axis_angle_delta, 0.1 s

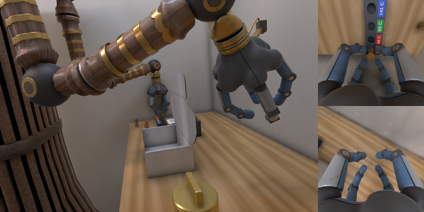R 659 -367 208, 53 31 -79, -13 -89 -43, 46, tips 0 -33 179, 33 0 179, 0 33 179, -33 0 179. L 482 394 63, 1 2 -100, -69 -72 -2, 45, tips 0 32 179, 32 0 179, 0 -32 179, -32 0 179. Base. Camera 376 -777 319, 9 98 -19, 99 -11 -11

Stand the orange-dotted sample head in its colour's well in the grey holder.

right position: 0.0 0.0 0.0; gripper: 4.6; thumb: 0.0 0.0 0.0; index: 0.0 0.0 0.1; middle: 0.0 0.0 0.1; ring: 0.0 0.0 0.1
left position: 0.0 0.1 0.2; rotation: -1.00 -0.04 -0.05 0.8; thumb: 0.0 0.0 0.0; index: 0.1 0.0 0.0; middle: 0.0 -0.1 0.0; ring: 0.0 0.0 0.0
base: 0.0 0.0 0.0
